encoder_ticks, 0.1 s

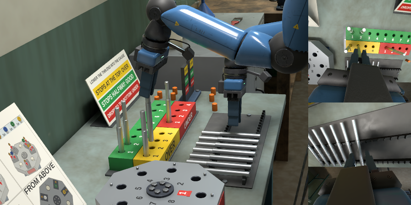R joints -31 -13 103 9 -83 36, 319 -31 66, 2 19 -98, -10 -98 -20, 34. L joints -14 10 102 0 -97 2, 536 105 207, 26 -6 -96, -21 -98 0, 13. Torso joints 827. Base. Camera 219 1328 681, 22 -90 -37, -98 -21 -8
1694,1901,3215,2150,1107,2460,34,1891,2167,3209,2044,944,2066,13,827,0,0,2048

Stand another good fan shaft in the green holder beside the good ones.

1692,1902,3205,2150,1115,2461,25,1891,2166,3211,2044,943,2066,8,827,0,0,2048
